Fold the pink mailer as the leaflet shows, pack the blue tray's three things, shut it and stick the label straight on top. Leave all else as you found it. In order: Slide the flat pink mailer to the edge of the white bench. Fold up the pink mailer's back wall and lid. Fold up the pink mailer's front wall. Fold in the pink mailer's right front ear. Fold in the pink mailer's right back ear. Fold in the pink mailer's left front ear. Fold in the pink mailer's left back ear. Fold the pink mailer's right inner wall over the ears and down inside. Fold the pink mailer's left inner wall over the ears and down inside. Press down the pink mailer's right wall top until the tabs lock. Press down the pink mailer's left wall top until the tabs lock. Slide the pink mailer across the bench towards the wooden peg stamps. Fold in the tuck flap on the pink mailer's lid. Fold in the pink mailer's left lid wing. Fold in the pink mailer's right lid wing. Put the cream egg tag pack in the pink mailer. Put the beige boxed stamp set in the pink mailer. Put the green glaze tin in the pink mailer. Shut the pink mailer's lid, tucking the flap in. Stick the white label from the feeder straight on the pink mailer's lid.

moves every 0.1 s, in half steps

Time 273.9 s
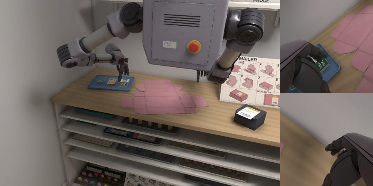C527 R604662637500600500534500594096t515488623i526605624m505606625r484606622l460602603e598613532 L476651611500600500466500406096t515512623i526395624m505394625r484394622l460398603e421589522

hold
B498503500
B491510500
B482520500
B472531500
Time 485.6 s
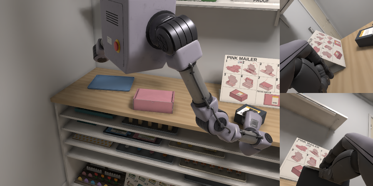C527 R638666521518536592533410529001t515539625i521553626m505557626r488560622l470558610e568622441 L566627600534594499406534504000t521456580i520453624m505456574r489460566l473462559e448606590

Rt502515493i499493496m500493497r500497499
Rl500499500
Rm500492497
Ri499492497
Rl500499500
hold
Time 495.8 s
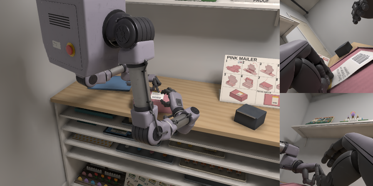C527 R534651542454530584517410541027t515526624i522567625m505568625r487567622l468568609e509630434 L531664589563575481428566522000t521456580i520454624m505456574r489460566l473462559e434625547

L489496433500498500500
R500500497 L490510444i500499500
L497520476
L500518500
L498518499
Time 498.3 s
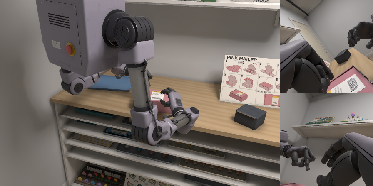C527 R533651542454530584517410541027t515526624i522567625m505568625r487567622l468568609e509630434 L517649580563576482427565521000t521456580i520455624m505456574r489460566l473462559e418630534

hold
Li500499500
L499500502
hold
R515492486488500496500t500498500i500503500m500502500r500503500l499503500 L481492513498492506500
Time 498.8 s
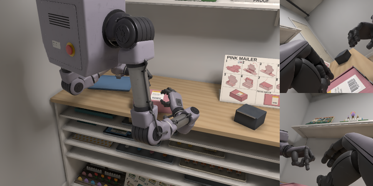C527 R534651542454530583517411542027t515526624i522567625m505568625r487567622l468568609e509630434 L517649580563575482427566521000t521456580i520455624m505456574r489460566l473462559e418630535

R542476461468502490500 L445480537498482516500
R563464442452506485500t500496500i500504500m500503500r500504500l499504500 L416470553499472522500
R569458436446508483500 L407466559500468524500
R569456441448508483500t500497500i500503500m500503500r500503500l499503500 L410466558497468525500
R570456442448506483500t500498500 L410466561499470526500
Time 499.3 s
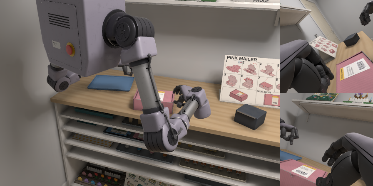C527 R550643527463568564509434575035t515522624i523572625m505572625r487573622l466573609e519623414 L495642594549587494413550500000t521456580i520455624m505456574r489460566l473462559e399628540

R570458442448506483500t500498500i500502500m500503500r500502500 L410466561499470526500
R569460444448508483500l500501500 L410466561499468526500
R555468453458506487500 L426472548499474519500
R529486476477504494500 L464488523500488510500
R509498491492502497500 L490498507
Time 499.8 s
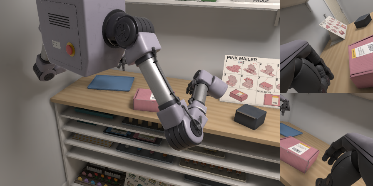C527 R563636515473588539507461592039t515520624i523574625m505574625r487574622l466574609e535611404 L478636606535594502408535482000t521456580i520455623m505456574r489460566l473462559e379618551

R501502498 L502500501500500500500
L500500500
hold
Lt500499502i500496501
Lt500500514i502482505m500499511r500501505l500501501
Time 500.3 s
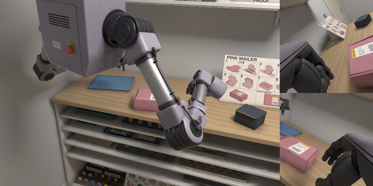C527 R563636515474588539507461592039t515520624i523574625m505574625r487574622l466574609e535611404 L478636606536593502408535482000t520456581i520454624m505456575r489460566l473462559e379618551

Lt497516537i503463506m500491532r500497526l501503514
Lt494544542i504452503m500462547r498471551l499490539
Lt495554527i504458498m500441538r496443549l492457547
Lt498540507i503472495m500448518r495443528l487436529
Lt500519497m500474502r497466507l490450507
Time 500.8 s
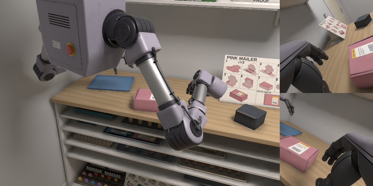C527 R563636515474588539507461592039t515520624i523574625m505574625r487574622l466574609e535611404 L478636606536593502408535482094t515508624i526397625m505399626r485406623l464414609e379618551

Lt500507498m500490499r499484498l495476495
Lr499490498l498491496
Ll499494497
hold
Lr500499500
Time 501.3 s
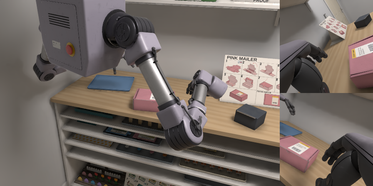C527 R563636515474588539507461592039t515520624i523574625m505574625r487574622l466574609e535611404 L478636606536593502408535482096t515513623i526394624m505394625r484394621l460398603e379618551

hold
hold
hold
hold
hold
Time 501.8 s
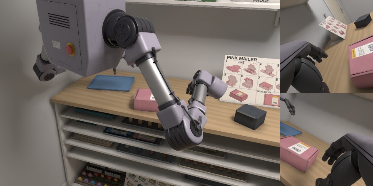C527 R563636515474588539507461592039t515520624i523574625m505574625r487574622l466574609e535611404 L478636606536593502408535482096t515513623i526394624m505394625r484393622l460398603e379618551

hold
hold
hold
hold
hold
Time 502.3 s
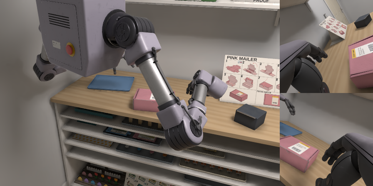C527 R563636515474588539507461592039t515520624i523574625m505574625r487574622l466574609e535611404 L478636606536593502408535482096t515513623i526394624m505394625r484393622l460398603e379618551

done
